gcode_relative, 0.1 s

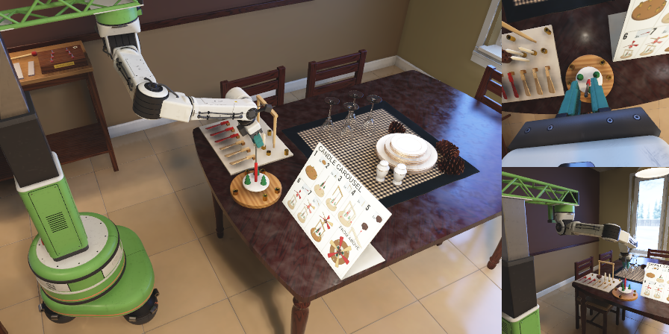R 694 -347 255, 35 -1 -94, -3 -100 0, 22. Base. Camera 30 -1498 1264, 37 67 -65, 88 -48 0

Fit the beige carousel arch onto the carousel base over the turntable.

G91 G1 X2.9 Y1.5 Z14.3 A-0.1 B0.0 C-1.0 S35.3
